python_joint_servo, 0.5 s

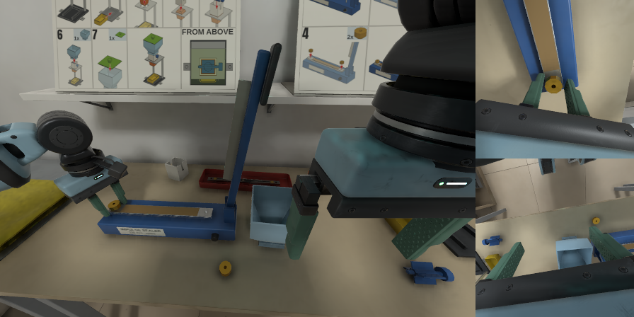R joints 157 35 -76 122 -53 101 -86, 345 -120 988, 0 0 -100, 0 100 0, 110. L joints 138 58 -94 101 97 -93 106, 537 326 824, 1 -1 -100, -89 46 -1, 35. Torso joints 235. Base. Camera 255 0 1154, 84 0 -54, 0 -100 0
right.servo_j([2.732, 0.608, -1.329, 2.133, -0.920, 1.765, -1.499])
right.gripper.move(0.110)
left.servo_j([2.413, 1.008, -1.642, 1.771, 1.687, -1.626, 1.853])
left.gripper.move(0.035)
torso.move(0.235)
base.move(0.000, 0.000, 0.000)

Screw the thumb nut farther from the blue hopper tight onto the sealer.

right.servo_j([2.736, 0.608, -1.326, 2.130, -0.916, 1.768, -1.499])
left.servo_j([2.453, 1.006, -1.686, 1.775, 1.700, -1.612, 2.114])
left.gripper.move(0.000)
torso.move(0.233)
